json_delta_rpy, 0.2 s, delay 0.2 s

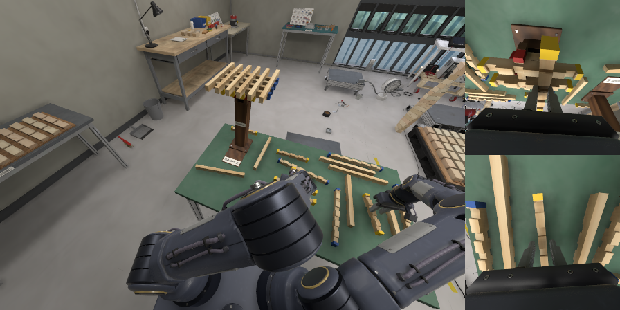R 453 -598 48, 0 0 -100, 2 100 0, 30. L 447 -172 158, 52 -11 -85, 21 98 1, 17. Base. Camera 49 12 772, 64 13 -76, 20 -98 0

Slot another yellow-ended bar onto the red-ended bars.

{"right": {"position": {"x": 1.0, "y": 0.2, "z": -13.1}}, "left": {"position": {"x": 0.4, "y": 0.8, "z": -8.9}, "rotation": {"roll": -0.3, "pitch": -0.5, "yaw": 0.0}, "grip": 0.00}}
